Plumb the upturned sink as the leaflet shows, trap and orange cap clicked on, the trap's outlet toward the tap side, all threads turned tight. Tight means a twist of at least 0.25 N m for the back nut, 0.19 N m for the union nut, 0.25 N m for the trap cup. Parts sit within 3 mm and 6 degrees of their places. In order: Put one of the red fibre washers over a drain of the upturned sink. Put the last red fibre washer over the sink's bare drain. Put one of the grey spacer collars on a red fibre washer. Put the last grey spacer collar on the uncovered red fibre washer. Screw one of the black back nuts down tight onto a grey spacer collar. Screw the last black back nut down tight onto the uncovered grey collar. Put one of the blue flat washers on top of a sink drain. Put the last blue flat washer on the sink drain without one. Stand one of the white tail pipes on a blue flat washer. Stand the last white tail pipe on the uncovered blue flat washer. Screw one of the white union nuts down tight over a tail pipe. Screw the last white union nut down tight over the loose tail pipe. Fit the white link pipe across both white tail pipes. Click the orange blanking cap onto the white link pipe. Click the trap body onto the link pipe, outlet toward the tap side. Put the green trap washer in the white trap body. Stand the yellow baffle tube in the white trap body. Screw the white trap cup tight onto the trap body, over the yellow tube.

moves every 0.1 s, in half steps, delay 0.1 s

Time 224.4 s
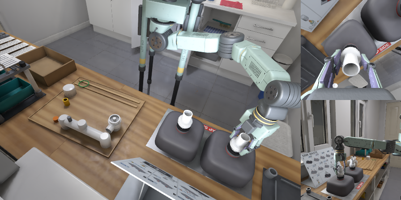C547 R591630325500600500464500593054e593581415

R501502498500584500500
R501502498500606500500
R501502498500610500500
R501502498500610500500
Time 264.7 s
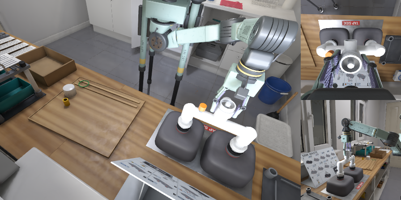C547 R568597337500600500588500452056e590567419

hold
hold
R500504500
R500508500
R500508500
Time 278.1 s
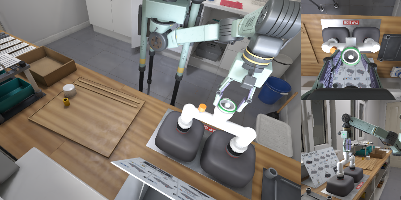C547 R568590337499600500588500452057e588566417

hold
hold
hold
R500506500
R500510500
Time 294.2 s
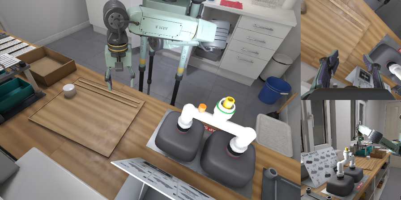C547 R476608374501600500599499516069e563564397

R400550565500478500500e425512462
R399550564500478503500e416522460
R396552564500478503500e406528462
R396552561502478501500e400516473
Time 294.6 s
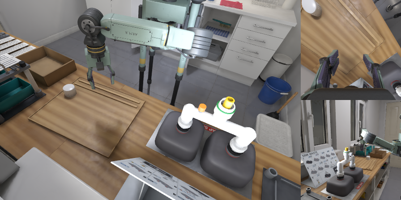C547 R455618387500600500595500533069e547568388

R394550560502476501500e392524476
R394548557499476502500e389536479
R394550554499478502500e387530491
R392548550500478503500e390518503
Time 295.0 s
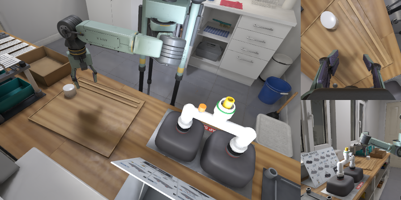C547 R432630400501600500588499548069e523574383

R393546548500478503500e390516512
R403542541499480502500
R415536533499482502500
R441522520500488503500
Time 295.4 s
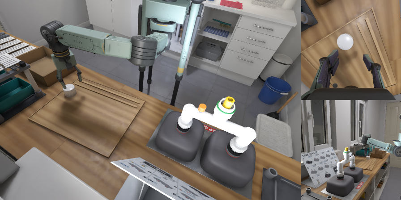C547 R410639410501600500579499561069e499577385

R464512511500492503500
R485506503
hold
hold
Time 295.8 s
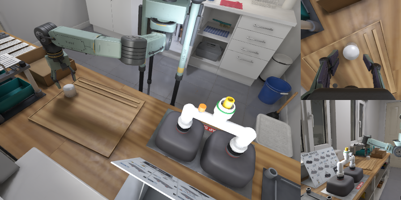C547 R404642413500600500576500565069e490579388

hold
hold
R500512500
R502526501
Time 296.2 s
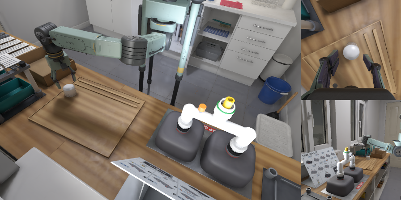C547 R404642413500600500576500565069e490579387

R502548501
R500560500
R500558500
R500544500
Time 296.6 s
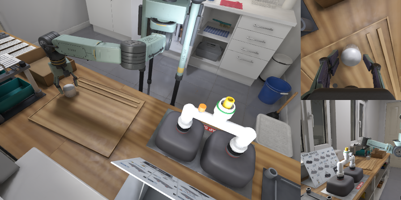C547 R404654413500600500576500565069e490584386

R500530500
R500520500
R500512500
hold
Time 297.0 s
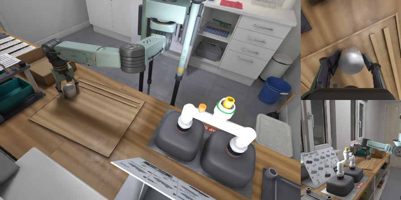C547 R404659413500600500576500565069e489587386

hold
R500498500500500500476
hold
hold
hold
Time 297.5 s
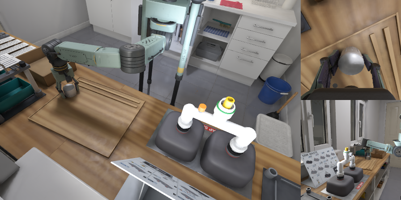C547 R404659413500600500576500565064e489587386

hold
hold
hold
hold
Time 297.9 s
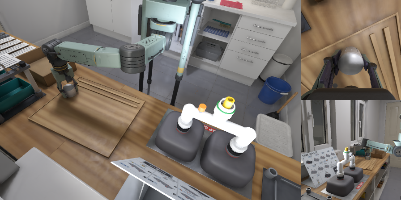C547 R404659413500600500576500565056e489587386

hold
hold
R500488500500498500500
R504472498500496500500
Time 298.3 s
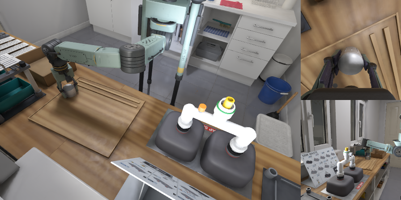C547 R404659413500600500576500565055e489586386

R518448491500490500500
R535430483500486500500
R557420470500480500500e567460489
R580418461501476498500e587460487
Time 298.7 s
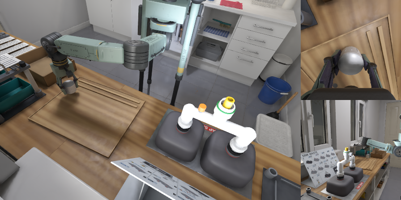C547 R407649411499600500572501570055e494581385

R595426452501474498500
R601434449501476498500
R604442449501476498500
R605448447501476498500
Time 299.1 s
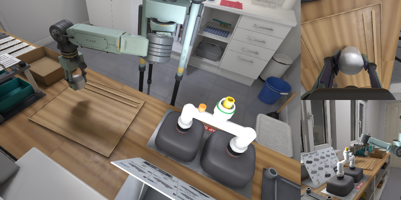C547 R426633401499600500558501581055e516572384

R609450446500474497500e612482514
R609452446500474497500
R608454444501476498500
R612454443501476498500
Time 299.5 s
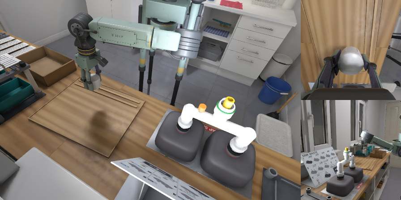C547 R449622390499600500542501591055e539568387

R609458446501476498500e594496535
R609458446500474497500e588498538
R609458446501474498500e580498542
R609458443500476500500e572496545
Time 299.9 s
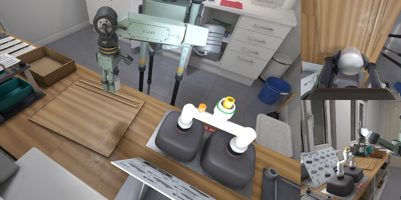C547 R472612379500600500525500597055e560566394

R609458443500476500500e565498544
R610454444500474497500e555494544
R606454446500474497500e544494540
R609452443498474499500
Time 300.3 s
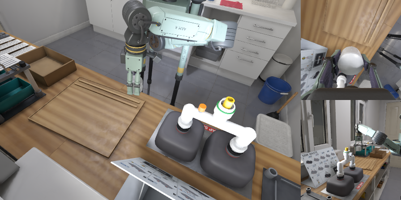C547 R496603367499600500507500600055e575566404

R608454444500476500500
R609454446500476500500
R609456446500476497500
R609456446500476497500
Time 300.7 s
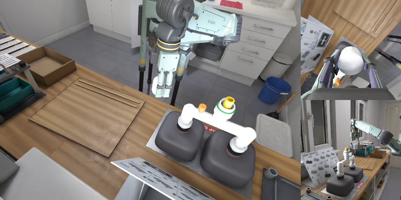C547 R519593356499600500488500599055e582564412

R609458446498474499500e505492510
R606462446498476499500
R600468451498478499500
R582474459500482497500
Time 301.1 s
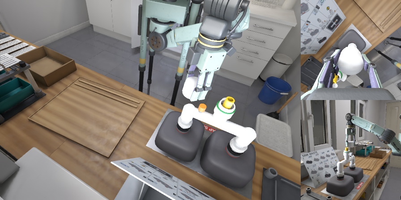C547 R545583343499600501468499595055e583562415

R560482470500486497500
R535490480498492499500
R513496490
R503498497
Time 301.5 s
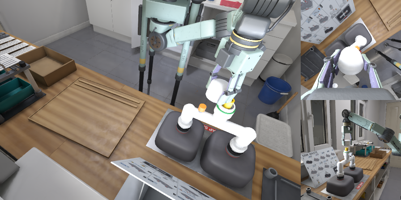C547 R556580338499600500460499592055e581560414

R498500499
hold
hold
R510500501
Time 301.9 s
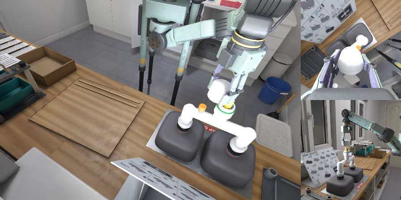C547 R556579337500600500460500592055e581560414

R523502501e504494508
R541502501
R552502500
R545506499
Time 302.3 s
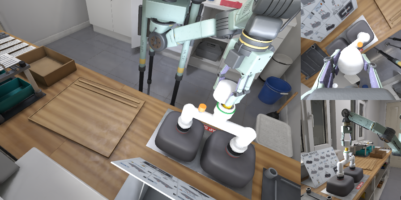C547 R562580338500600500460500592055e582560415

R528508501
hold
R503502500
R500508500
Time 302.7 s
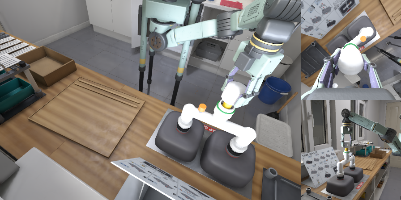C547 R568581337500600500460500592055e584561417

R500516500
R500522500
R500524500
R500520500
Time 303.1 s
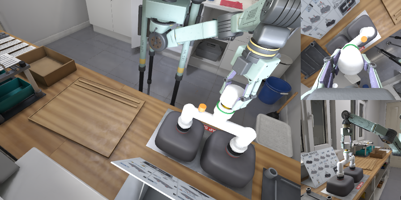C547 R568585337500600500460500592055e586563417

R500516500
R500512500
R500510500
R500506500
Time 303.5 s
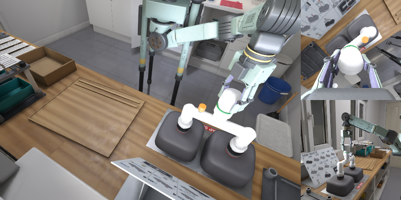C547 R568588338500600500460500592055e587564418

hold
hold
R501502498500546500500
R501502498500594500500
R501502498500616500500
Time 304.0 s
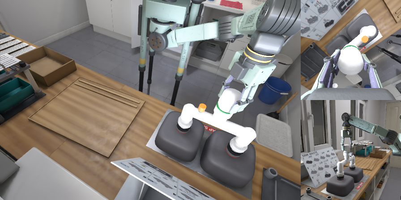C547 R568588338500600500472500596055e587564417

R500502500500616500500
R498502499500618500500
R498502499500618500500e501506496
R498502499500616500500
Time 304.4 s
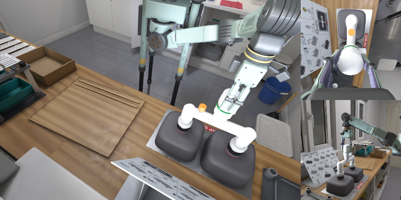C547 R568588337500600500562500578055e587567415

R498502499500618500500e500498503
R498502499500618500500
R500502500500618500500e500500503
R500502500500618500500
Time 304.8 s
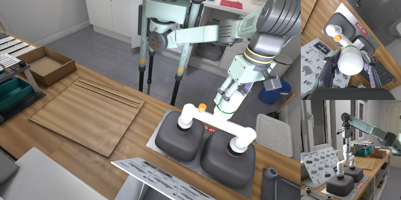C547 R568588337500600500599500515055e587567415

R498502499500616500500e500498503
R498502499500614500500
R498500499500618500500e500498503
R499500502500618500500
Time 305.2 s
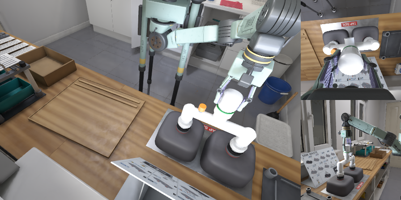C547 R568588337500600500576500435055e587568415

R499500502499616502500e503500503
R500502500499616502500
R500500500500616500500e500498500
R498500499500616500500e499496502
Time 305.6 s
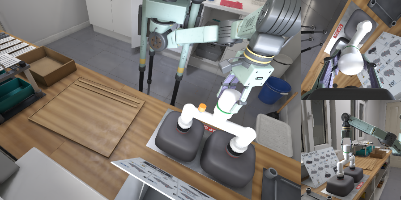C547 R568588337500600500500500400055e588568415

R499500502500618500500
R499500502500616500500e502500501
R500500500500616500500
R500500500500614500500e500498503
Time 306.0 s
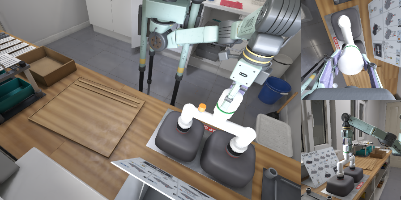C547 R568588337500600500418500443055e588568415

R500500500500608500500
R500500500500570500500
R500500500500526500500
hold
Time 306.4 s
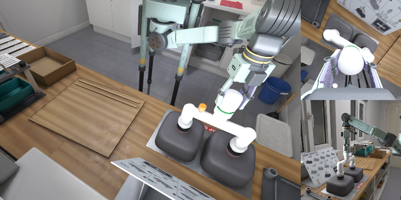C547 R568588337500600500400500500055e588568415

hold
R500500500500500500510
R500500500500500500509e499494504
hold
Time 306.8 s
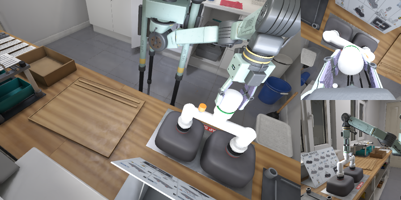C547 R568588337500600500400500502057e588568416

hold
R500500500500492500500
R500500500500454500500
R500500500500412500500
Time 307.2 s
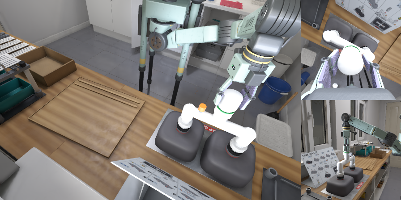C547 R568588337500600500400500499065e588567416

R501500498500392500500
R501500498500388500500
R500500500500388500500
R500500500500388500500
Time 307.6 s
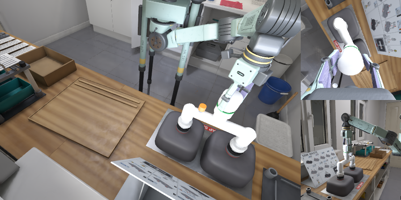C547 R568589337500600500426500433065e587565417

R500500500500386500500
R500500500499386502500e500494506
R500500500500388500500
R500500500500390500500e502500501
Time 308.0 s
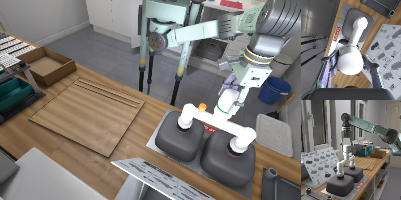C547 R568588337500600500500500400065e586562418

R500498500500390500500e503504500
R500500500500386500500e502502501
R500502500500386500500e502502501
R500500500500386500500e502500501
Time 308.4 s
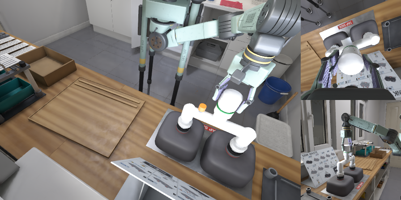C547 R568588337500600500580500440065e586562419

R502500501500386500500e500500500
R500500500500388500500e500500500
R500500500500384500500e501502498
R500500500500388500500e501502498
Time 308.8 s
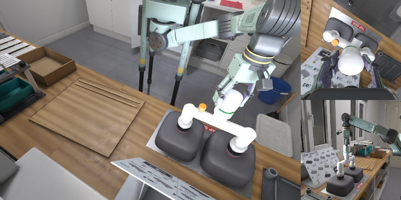C547 R568588337500600500600500510065e587562419

R500500500500388500500
R500500500500388500500e498500499
R500498500500386500500e500504497
R500500500500394500480
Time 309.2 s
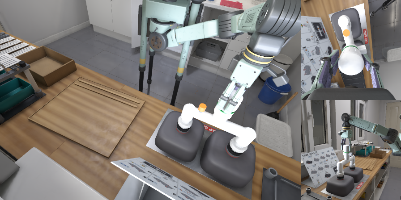C547 R568588337500600500551500586065e587562419

R500500500500432500500e500498500
R500500500500476500500
hold
hold
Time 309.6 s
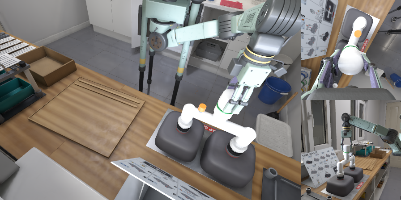C547 R568588337500600500513500599056e586562419

hold
hold
hold
R500502500500508500500
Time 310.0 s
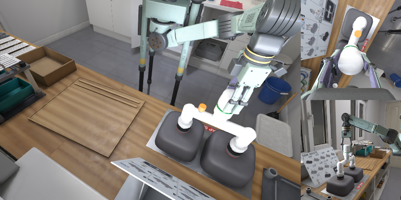C547 R568588337500600500513500599056e586562419

R500502500500546500500
R500502500500588500500
R500502500500610500500
R500502500500614500500
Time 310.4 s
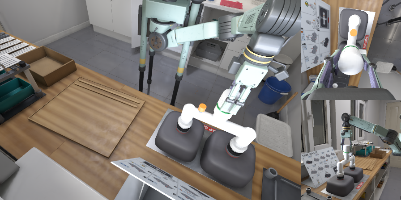C547 R568588337500600500553500585056e587564417

R500502500500616500500
R500502500500614500500
R500502500500612500500
R498502499500616500500e500506494
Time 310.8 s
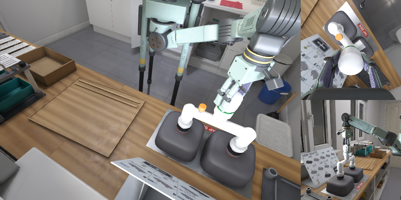C547 R568588337500600500599500516056e588568416

R498502499500614500500
R500502500500614500500e500500500
R500502500500614500500
R500502500500616500500e500498503
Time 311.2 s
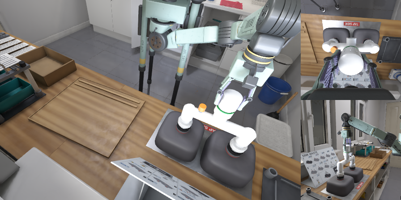C547 R568588337500600500585500447056e588568415

R498502499500614500500
R498502499500614500500e500498503
R498502499500614500500
R500502500499616502500e503500503
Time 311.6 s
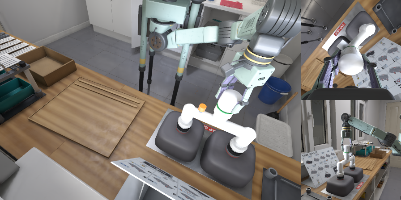C547 R568589337500600501506501400056e587568415

R500502500499616502500
R500502500500614500500e502500504
R498502499500614500500
R498502499500616500500e500500503
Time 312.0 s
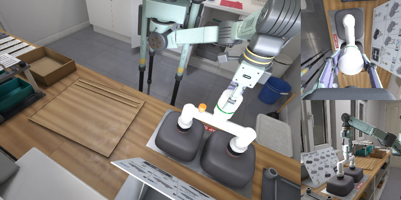C547 R568589337500600500429500429056e588568415

R498502499500614500500
R500502500499608502500e503500503
R500502500499568502500
R500502500500526500500
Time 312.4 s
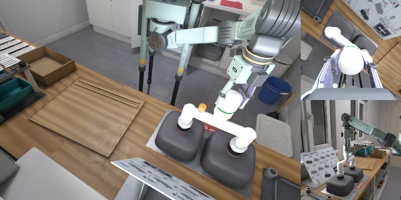C547 R568589337500600500400500500056e588568416

hold
hold
R500502500499500502510
R500502500499500502509
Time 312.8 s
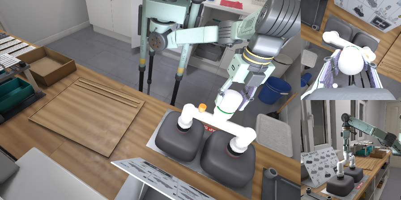C547 R568589337500600500400500505056e588568415

hold
hold
R499498502500492500500
R500500500500454500500
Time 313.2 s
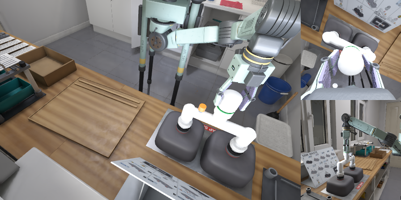C547 R568589337500600499400500504065e588568416

R500500500500412500500
R500500500502388501500
R500500500500386500500
R500500500500386500500
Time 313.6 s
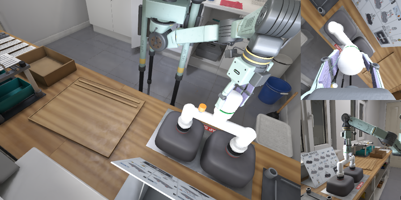C547 R568589337500600500412500452065e588566417

R500500500500384500500
R500498500500388500500
R500500500500386500500
R500500500500386500500e497494503
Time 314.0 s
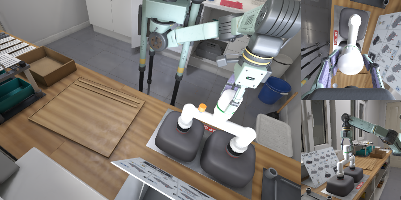C547 R568589337500600500487500401065e587562419

R501500498500386500500e500502500
R500500500499386502500e503504497
R500500500500386500500
R502500501500388500500e502502501
